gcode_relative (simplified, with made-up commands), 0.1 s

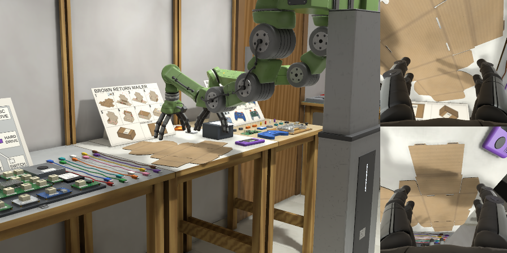R 641 -176 81, -9 22 -97, -97 -24 4, 126, tips 18 -74 147, 18 74 147, -18 74 147, -18 -74 147. L 636 91 104, 10 -12 -99, 18 98 -10, 126, tips 18 74 147, 18 -74 147, -18 -74 147, -18 74 147. Base. Camera -755 1527 500, 66 -73 -18, -74 -67 0

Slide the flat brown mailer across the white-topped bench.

T2 G91 G1 X10.1 Y4.2 Z-3.7 A-0.5 B0.1 C6.0 S126.1
